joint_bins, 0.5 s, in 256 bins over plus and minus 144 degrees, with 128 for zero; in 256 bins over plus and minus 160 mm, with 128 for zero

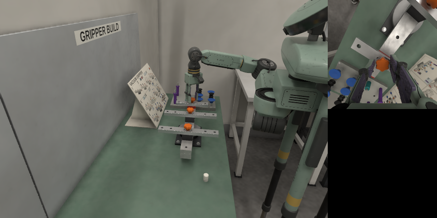R joints 92 104 -74 107 -71 100 -116, 591 -267 155, 0 0 -100, 71 70 0, 40. Torso joints 611. Base. Camera 355 824 644, 31 -84 -45, -94 -35 -1

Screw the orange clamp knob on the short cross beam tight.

127 126 129 128 127 130 101 51 128 128 128 128
